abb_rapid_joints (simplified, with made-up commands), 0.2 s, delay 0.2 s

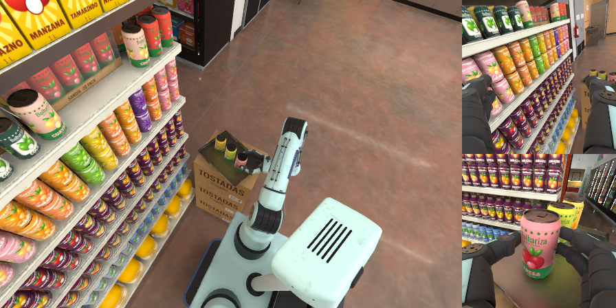R joints 77 39 -24 122 35 117 -132, 275 -559 924, 95 26 -18, 26 -97 0, 57, tips 0 -40 176, 15 40 178, -15 40 178. L joints 11 -22 -22 110 29 97 -50, 411 324 1431, 61 -78 -14, -79 -59 -19, 152, tips 0 92 177, 15 -91 178, -15 -91 178. Torso joints 526. Camera 168 130 2042, 15 -52 -84, -89 -44 11
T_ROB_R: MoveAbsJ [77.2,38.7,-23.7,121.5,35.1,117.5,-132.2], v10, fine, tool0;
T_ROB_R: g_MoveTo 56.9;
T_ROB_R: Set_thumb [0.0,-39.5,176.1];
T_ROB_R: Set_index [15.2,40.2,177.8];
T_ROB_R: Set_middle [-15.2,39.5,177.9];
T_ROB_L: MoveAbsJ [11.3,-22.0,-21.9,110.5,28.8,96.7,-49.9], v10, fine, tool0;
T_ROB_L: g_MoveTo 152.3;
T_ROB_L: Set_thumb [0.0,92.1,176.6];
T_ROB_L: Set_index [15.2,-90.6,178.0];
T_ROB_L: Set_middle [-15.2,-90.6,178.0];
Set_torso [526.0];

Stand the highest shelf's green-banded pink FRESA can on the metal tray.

T_ROB_R: MoveAbsJ [77.1,38.8,-23.7,121.6,35.1,117.4,-132.2], v10, fine, tool0;
T_ROB_R: g_MoveTo 61.0;
T_ROB_R: Set_thumb [0.0,-42.2,175.6];
T_ROB_R: Set_index [15.2,42.5,177.9];
T_ROB_R: Set_middle [-15.2,41.9,178.0];
